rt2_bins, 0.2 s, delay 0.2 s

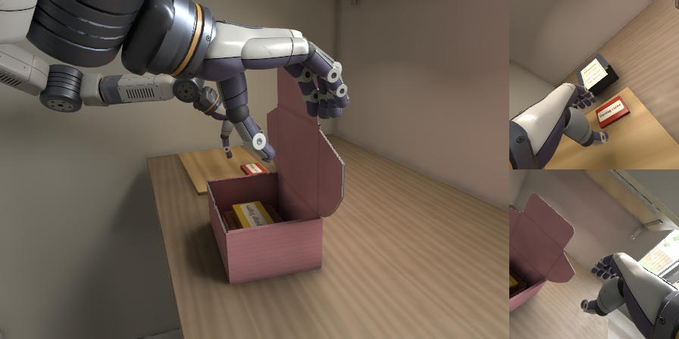R 662 -276 1089, 45 15 -88, 83 28 47, 60, tips 15 9 124, 21 84 126, 4 84 125, -12 85 122, -27 87 109. L 725 316 892, 12 1 -99, -99 -7 -12, 66, tips 15 -7 124, 21 -87 126, 4 -87 125, -13 -88 122, -27 -87 109. Base. Camera 538 -648 1181, 21 92 -33, 97 -23 -4

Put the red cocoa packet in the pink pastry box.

0 128 128 128 128 128 128 96 128 128 128 128 128 128 128 128 128 128 128 128 128 128 128 132 127 118 128 128 128 94 128 124 128 128 130 128 128 129 128 128 131 128 128 128 128 128 128 128
